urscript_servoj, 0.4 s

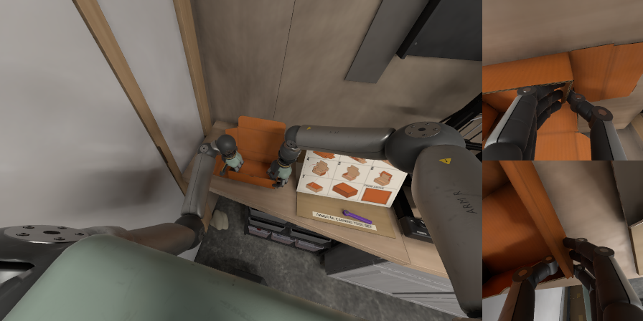R joints 91 7 -123 72 -53 11 -91, 587 -25 52, 3 9 -100, -34 -93 -10, 5, tips 0 -5 141, 23 9 144, 0 17 145, -23 7 144. L joints 22 -4 8 89 -63 -94 -50, 614 192 63, 31 -1 -95, 23 97 7, 0, tips 0 11 145, 23 -4 146, 0 -6 146, -23 -8 146. Torso joints 921. Base. Camera 128 22 718, 62 17 -77, 26 -97 0
servoj([1.5902, 0.1178, -2.1507, 1.2638, -0.9177, 0.1849, -1.5803]) # right
rq_move(245) # right
set_thumb([0.000, -0.005, 0.141]) # right
set_index([0.023, 0.009, 0.144]) # right
set_middle([0.000, 0.017, 0.145]) # right
set_ring([-0.023, 0.007, 0.144]) # right
servoj([0.3771, -0.0658, 0.1483, 1.5536, -1.0940, -1.6461, -0.8648]) # left
rq_move(255) # left
set_thumb([0.000, 0.011, 0.145]) # left
set_index([0.023, -0.004, 0.146]) # left
set_middle([0.000, -0.006, 0.146]) # left
set_ring([-0.023, -0.008, 0.146]) # left
set_torso([0.921])
set_base([0.000, 0.000, 0.0000])

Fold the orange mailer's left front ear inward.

servoj([1.5767, 0.1157, -2.1551, 1.2515, -0.9074, 0.1898, -1.5883]) # right
rq_move(255) # right
set_thumb([0.000, 0.014, 0.129]) # right
set_index([0.023, -0.002, 0.141]) # right
set_middle([0.000, 0.003, 0.140]) # right
set_ring([-0.023, -0.001, 0.141]) # right
servoj([0.3710, -0.0557, 0.1300, 1.5606, -1.0933, -1.6279, -0.8559]) # left
rq_move(245) # left
set_thumb([0.000, 0.013, 0.144]) # left
set_index([0.023, -0.009, 0.145]) # left
set_middle([0.000, -0.011, 0.146]) # left
set_ring([-0.023, -0.013, 0.147]) # left
set_base([0.000, 0.000, -0.0003])
